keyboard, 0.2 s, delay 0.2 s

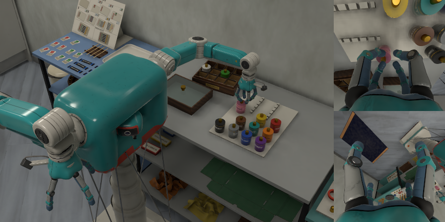R -271 803 646, 0 100 0, 60 0 80, 126, tips 0 -73 123, 72 0 123, 0 72 123, -72 0 123. L 342 1197 1480, 0 100 0, 7 0 -100, 27, tips 0 20 123, 20 0 123, 0 -20 123, -20 0 123. Base. Camera 2109, -2 65 76, 100 3 0

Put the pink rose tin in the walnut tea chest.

L> a4 f3 w8
